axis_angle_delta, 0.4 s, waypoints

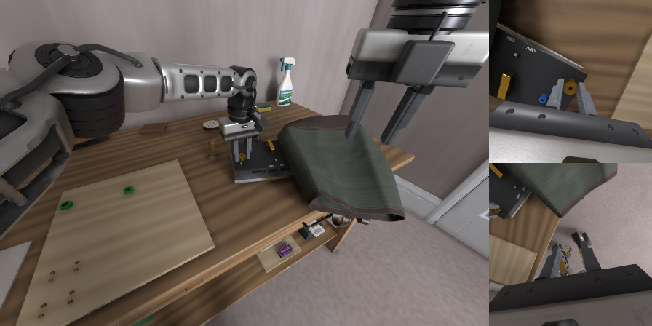R 357 -184 1057, 2 -1 -100, -35 -94 0, 38. L 557 10 872, 0 0 -100, -39 92 0, 26. Base. Head 0 38. Camera 126 0 1179, 79 0 -61, 0 -100 0

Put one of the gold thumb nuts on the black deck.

right position: -1.2 0.0 0.4; rotation: 0.38 0.82 0.42 1.3; gripper: 4.1
left position: 0.0 0.0 -0.2; rotation: 0.31 -0.41 -0.86 0.1; gripper: 0.0
base: 0.0 0.0 0.0
head: 0.1 0.0
